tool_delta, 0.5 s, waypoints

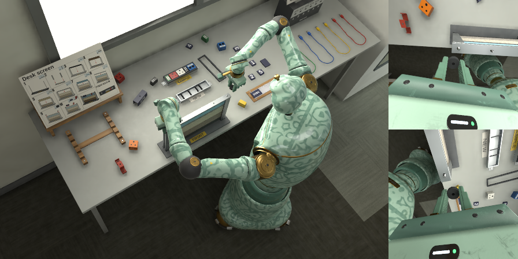R 316 1618 1094, 1 100 0, -57 0 82, 26. L -1 1616 836, 0 100 0, 91 -1 41, 26. Base. Camera 2642, 7 88 46, 100 -8 0

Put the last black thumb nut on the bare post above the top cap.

R513495502500500500490 L515505505500500500490 B500500500
